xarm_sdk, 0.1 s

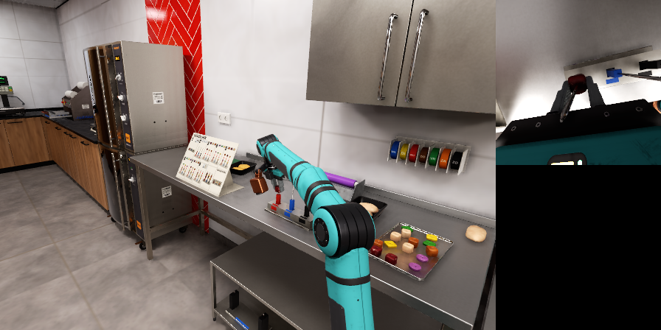R 359 715 121, 34 6 -94, 16 -99 0, 29. Base. Camera -396 -180 602, 52 80 -31, 84 -55 1
arm.set_servo_cartesian([359.2, 715.5, 120.6, -180.0, -20.2, 9.1])
arm.set_gripper_position(227)
base.move(0.0, 0.0, 0.0)

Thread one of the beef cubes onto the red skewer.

arm.set_servo_cartesian([359.3, 715.4, 108.1, -179.8, -20.1, 9.1])
arm.set_gripper_position(184)
base.move(0.0, -0.1, 0.0)
